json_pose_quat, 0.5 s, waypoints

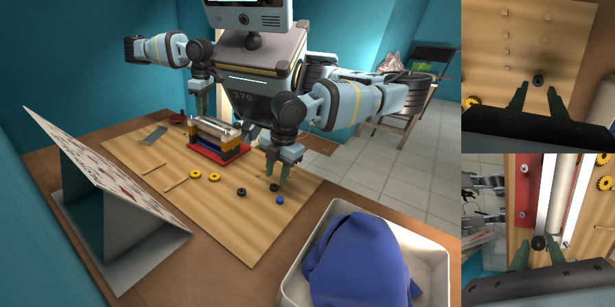R 383 -84 147, 0 0 -100, 99 17 0, 35. L 506 270 65, 0 0 -100, 31 95 0, 39. Base. Camera 1002 401 470, -72 -42 -55, -51 86 2
{"right": {"position": [0.383, -0.084, 0.147], "rotation": [0.002, 0.644, 0.765, 0.001], "gripper": 0.035}, "left": {"position": [0.506, 0.270, 0.065], "rotation": [0.000, -0.155, -0.988, 0.002], "gripper": 0.039}, "base": [0.000, 0.000, 0.000]}

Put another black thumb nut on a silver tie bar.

{"right": {"position": [0.383, -0.083, 0.146], "rotation": [0.002, 0.189, 0.982, 0.002]}}
